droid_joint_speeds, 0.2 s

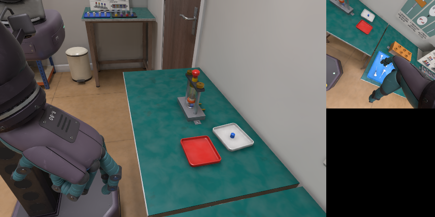R joints 81 44 7 88 19 45 -83, 222 -475 224, -32 6 -95, 94 -10 -32, 96, tips 15 -12 123, 23 106 124, 6 106 125, -10 40 66, -21 39 60. Torso joints 820. Base. Camera 306 -677 485, 21 78 -59, 97 -23 5

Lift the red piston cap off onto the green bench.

[-0.59, -0.16, -0.21, 0.26, -0.69, -0.42, 1.10, 0.00, 0.000, 0.000, 0.000, 0.000, 0.000, 0.000, 0.000, 0.000, 0.000, 0.000, 0.000, 0.000, 0.000, 0.000, 0.000, 0.002, 0.000, 0.000, 0.00]
